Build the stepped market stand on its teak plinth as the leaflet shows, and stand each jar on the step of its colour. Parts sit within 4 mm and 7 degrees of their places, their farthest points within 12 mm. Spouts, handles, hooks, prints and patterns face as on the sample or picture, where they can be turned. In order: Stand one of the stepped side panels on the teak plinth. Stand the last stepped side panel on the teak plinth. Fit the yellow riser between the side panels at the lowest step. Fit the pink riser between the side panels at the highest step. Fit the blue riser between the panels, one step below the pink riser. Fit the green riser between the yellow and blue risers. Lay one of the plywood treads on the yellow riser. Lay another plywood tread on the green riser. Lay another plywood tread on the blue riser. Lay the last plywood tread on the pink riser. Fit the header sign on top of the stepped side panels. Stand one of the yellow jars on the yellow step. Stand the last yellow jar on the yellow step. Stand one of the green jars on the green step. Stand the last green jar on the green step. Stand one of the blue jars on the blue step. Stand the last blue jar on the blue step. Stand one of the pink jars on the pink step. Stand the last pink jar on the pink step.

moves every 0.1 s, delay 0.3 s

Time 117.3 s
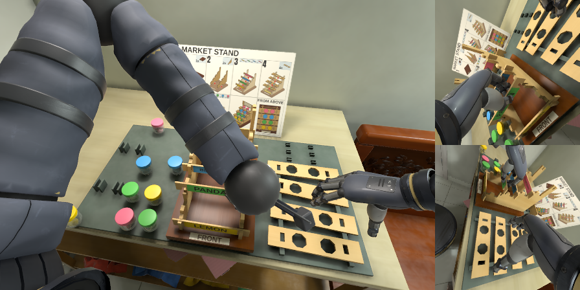C547 R569609308500600500420500560096t515488623i521606624m504606625r487607622l472604602e637555232 L509610322464593510463496407000t515458623i523441625m506446625r490457556l478458551e463518334 E522546

L500506499
hold
hold
hold
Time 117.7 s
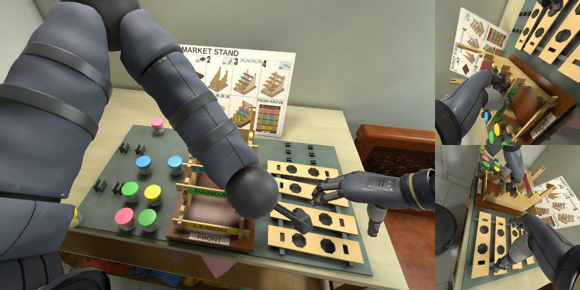C547 R569609308500600500420500560096t515488623i521606624m504606625r487607622l472604602e637555232 L509613322464593510463496407000t515458623i523442625m506446625r490457556l478458551e464520335 E522546

L499502500499499498500
L499503500499499497500
L499504500499500497500
L500504501
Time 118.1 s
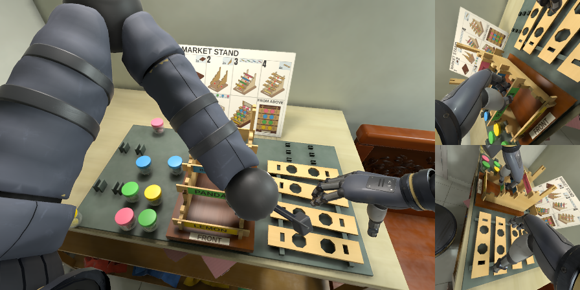C547 R568609308500600500420500560096t515488623i521606624m504606625r487607622l472604602e637555232 L509614322466594509464496407000t515458623i523442625m506446625r490457556l478458551e464521335 E522546

L500504500
L500505500
L500506500
L500507500
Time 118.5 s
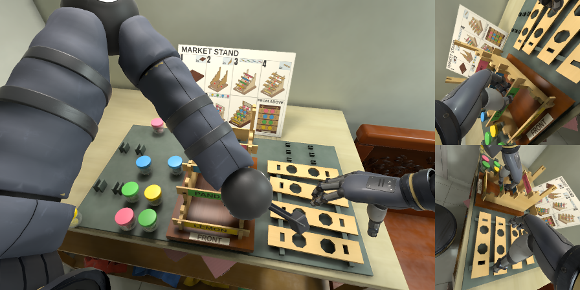C547 R569609308500600500420500560096t515488623i521606624m504606625r487607622l472604602e637555232 L509615322468594508464496407000t515459623i523442625m506446625r490457556l478458551e463522335 E522546

L500507500
L499507500
L499506500
L500505499
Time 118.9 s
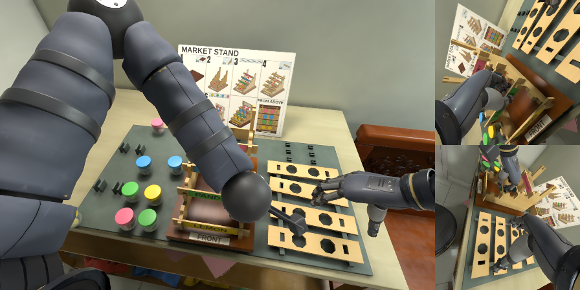C547 R569609308500600500420500560096t515488623i521606624m504606625r487607622l472604602e637555232 L509618322468594508464496407000t515459623i523442625m506446624r490457556l478458551e464524336 E522546

hold
hold
L500503499t500488495i500504498m500508496
L500502499t500485495i499506498m500509496
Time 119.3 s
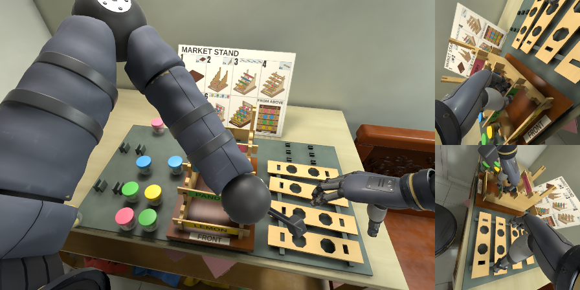C547 R569609308500600500420500560096t515488623i521606624m504606625r487607622l472604602e637555232 L509618322468594509464497407000t515459623i523442624m506446624r490457556l478458551e464525336 E522546

L500501499
L500500499500501500500i499506498
L500501499499501498500t500485494m499510495
L500502500499500497500
L500503499499500496500
L501503499499500496500
L501504499499500496500
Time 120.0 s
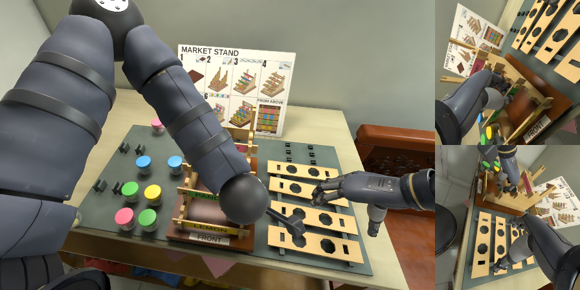C547 R569609308500600500420500560096t515488623i521606624m504606625r487607622l472604602e638555232 L509618322471595508463497407000t515458624i523442624m506446624r490457556l478458551e463525337 E522546

hold
hold
L500501500t501489495i500504498m499507496
L500499500t500496499i500502500m500503499
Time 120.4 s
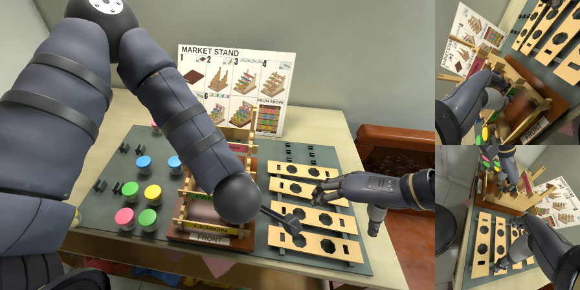C547 R569609308500600500420500560096t515488623i521606624m504606625r487607622l472604602e638555232 L509619322475597508463498407000t514458624i523442624m506446624r490457556l478458551e461526337 E522546

Lt500501500i500499500m500499500
Lt500502500i500498500m500498500
Lt500503500i500497500m500497500
Lt500503500i500497500m500497500
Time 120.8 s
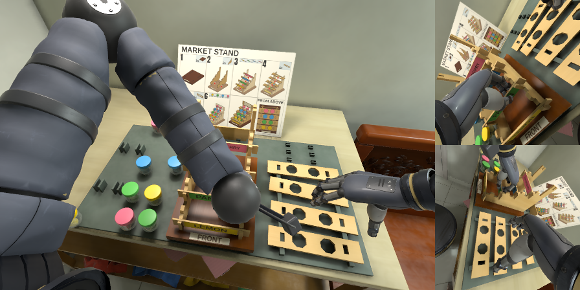C547 R569609307500600500420500560096t515488623i521606624m504606625r487607622l472604602e637555232 L509619322475597508463498407002t515460624i523441625m506445625r490457556l478458551e460525337 E522546

Li500497500
Ri499500500m500495500r500499500
Ri497500500m500471496r500482501l500495503 Li500498500
Ri496500500m501447477r501452490l503467506
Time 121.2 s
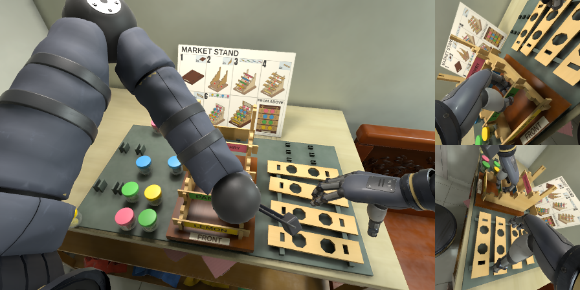C547 R569609308500600500420500560096t515488623i521606624m504606625r487607622l472604602e637555232 L509619322475597508463498407008t515463624i523438624m506442625r490457556l478458551e460525337 E522546

Ri495500500m502448460r502438461l507440489
Rm502470456r502457450l507444460
Rl502472455
Rm500499489r501498481
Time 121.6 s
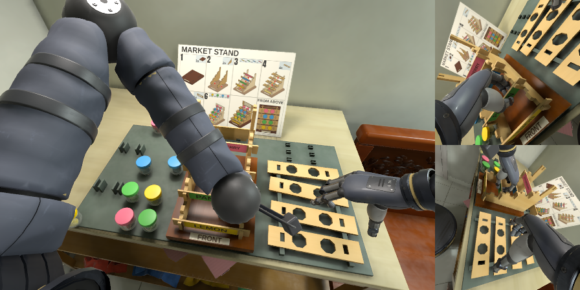C547 R569609308500600500420500560074t515488623i516606624m505548594r489546597l477554601e637555232 L509619322475597508463498407009t515463624i523437624m506442625r490457556l478458551e460525337 E522546

Rm500499497l500502491
Rt500503501i500497501r500500495l501500496 L500499500
R498505500501499499500t500511501i500489501 L500494499
R497511499502497499500t500511501i500488501 L500486499
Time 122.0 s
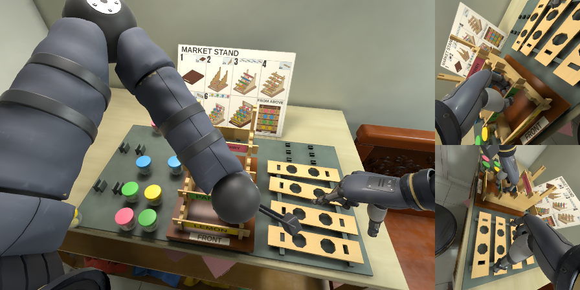C547 R569609308500600500420500560072t515488623i515605624m506544575r490540568l478540562e637555232 L509619322475597508463498407009t515463624i523437624m506442625r490457556l478458551e460525337 E522546

R495514497503494498500t500511500i500488497 L501476500t500503500i500501500m500498500r500501502l500501502
R494515496505492497500t500509496i500489489 L502468502i500502500r500501503
R493517496508490495500t500511490i501487483 L504460505499500500500t500503500i501503500r500502507l501502505
R493519495509488495500t500512483i501490486 L505454509498500499500i501502501l500501504
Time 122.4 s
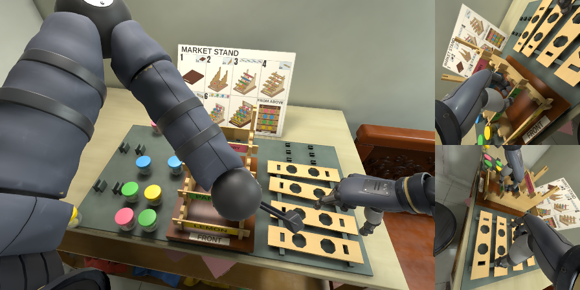C547 R567612307502600503417500556052t515500624i515591625m506543575r490540566l479539560e637556233 L509613322475597508463498407010t515464624i523437624m506441625r490458556l478458552e458521336 E522546

R493519495510487495500t501510486i501497493 L503451512497500496500m500499501r500500503l500500503e464476486
R493520496510486496500t500504492i500498498 L500451513495500494500r500500502l500500502e456482486
R493519496509487496500t500503498 L495452513495500492500m500499500r500500502e451490486
R493519496509488497500t500502500i501495499m500500499l500500499 L491452512496500491500r500500502e451496485
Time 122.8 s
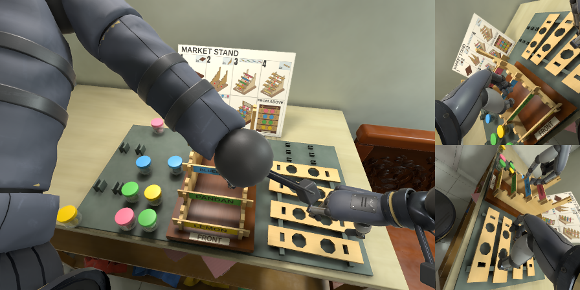C547 R565620306507598516409500541030t516515609i516577608m506543575r490540566l479539560e637560233 L511594325478597505463497407012t514467624i524439625m506440625r490460563l478460556e446511331 E522546

R494518496508490498500t500502499i500499500 L488454510498499490500r500500502l501500501e454499485
R495517496507492498500 L487457508500499491500e459501485
R497515497504495499500 L488463507501500493500e467502486
R498513498m500500501 L489470505500500495500r500500501l500501501e475502488
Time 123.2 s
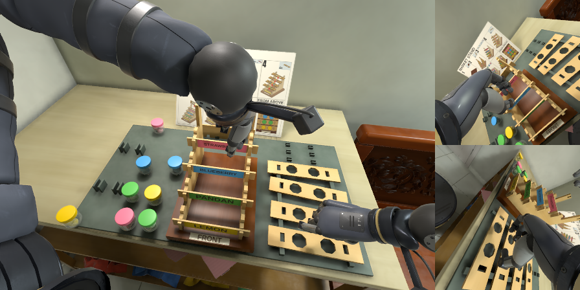C547 R562629305507595532403500522026t516518607i517574607m506543574r490540566l479539559e637563232 L508571330493600500463497407013t514467624i524439625m506439625r490460565l478460558e425508324 E522546

R500508500500499500500 L492478504500500497500
L494485503
L497493501
L499498500
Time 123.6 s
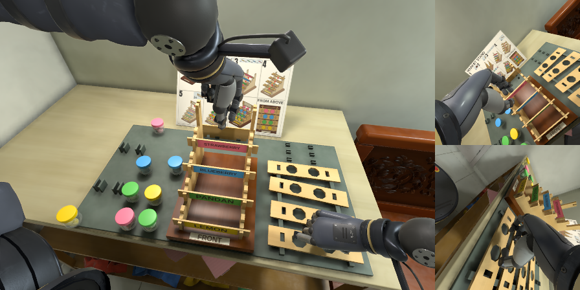C547 R561634304506594534402500519026t516518606i516575607m506543574r490540566l478539559e636566232 L504560332499600500463500407013t514467624i524439625m506439625r490460566l478461559e414509319 E522546

hold
R500500500 L500500500
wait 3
R499499499
hold
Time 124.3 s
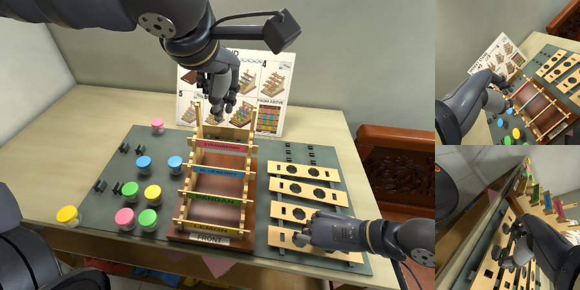C547 R561634304506594534402500519026t516518606i516575607m506543575r490540566l478539559e636566232 L503558333499600500463500407013t514467624i524439625m506439625r490460566l478461559e413509318 E522546

R500500500
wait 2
R500504500
R499508500
R499510499
R500509499
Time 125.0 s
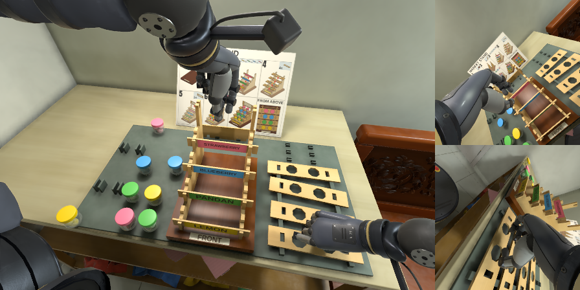C547 R561634304506594534402500519026t516518606i516575607m506543575r490540566l478539559e636566232 L503558333499600500463500407013t514467624i524439625m506439625r490460566l478461559e413509318 E522546

R500507500
R500505500
R500503500
hold
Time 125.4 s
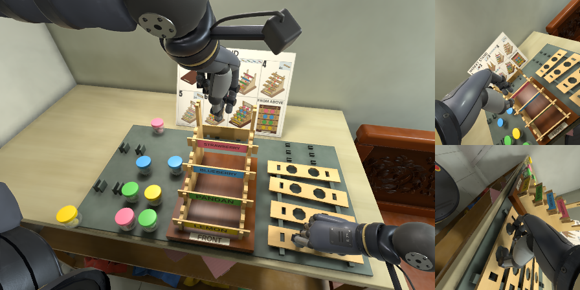C547 R561638304506594534402500519026t516518606i516575607m506543575r490540566l478539559e636568233 L503558333499600500463500407013t514467624i524439625m506439625r490460566l478461559e413509318 E522546

Rt502500500
hold
Rt501503500i501496500
R500501500t500504500i501495500
R500501500501501500500
Rt500503500i500495500
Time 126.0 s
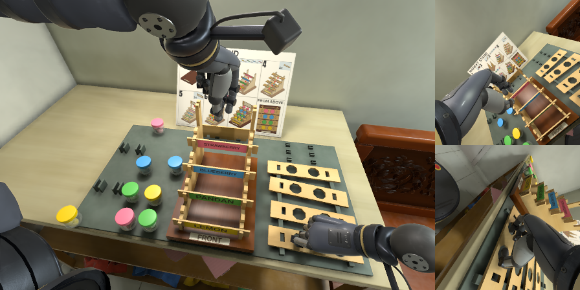C547 R561639304506594534402500519025t517519606i516574607m506543575r490540566l478539559e636568233 L503558333499600500463500407013t514467624i524439625m506439625r490460566l478461559e413509318 E522546

R500501500i500495500
R500501500500500501500i500495500
Ri500499500m500500499
Rt501504499i501497498m500500497r500500498l500500498
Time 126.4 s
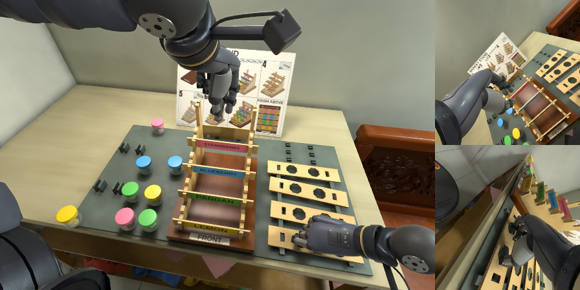C547 R561639304507593535402500519019t516522606i517568608m506543575r490540566l478539559e636568233 L503558333499600500463500407013t514467624i524439625m506439625r490460566l478461559e413509318 E522546

Rt501507498i501494497r500500497l501500497
Rm500500497r500500497
Rt500507498i501491497m500500497r500500497l501501497
R500500500t501507498m500500497r500500497
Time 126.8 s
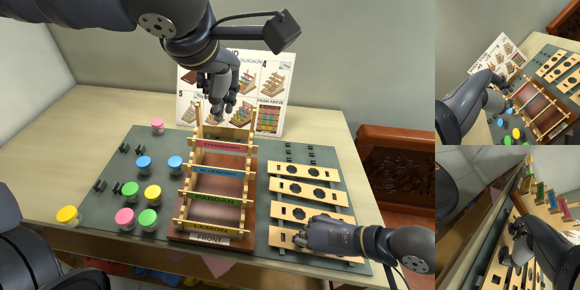C547 R561639304506594535402499519017t517523606i517568607m506543573r490540565l478539558e636568233 L503558333499600500463500407013t514467624i524439625m506439625r490460566l478461559e413509318 E522546

R500494500m500500497r500500497l500500498
R499486500m500500497r500500497l500500498
R495477501
R488471501t500507497m500500497r500501497l500501498
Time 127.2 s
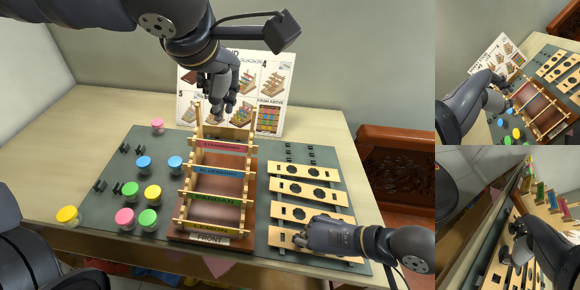C547 R561638304506594535402499519017t517524607i517568608m506543569r490540561l479540555e636568233 L503558333499600500463500407013t514467624i524439625m506439625r490460566l478461559e413509318 E522546

R477468503
R467469504499499501500e495493528
R460472505499499502500m500501498r500501499l500501499e490495537
R457475506499499503500e487497540
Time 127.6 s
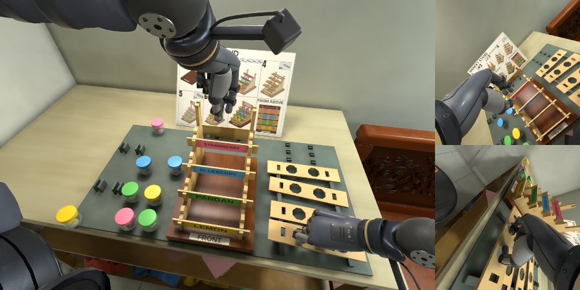C547 R555627305506593535402499519017t517524607i517568608m506544565r490541557l478541552e636565236 L503558333499600500463500407013t514467624i524439625m506439625r490460566l478461559e413509319 E522546

R454479506499498502500
R453482507t499507497m500501499r500502499
R452485509501499499500
R452488510501499498500
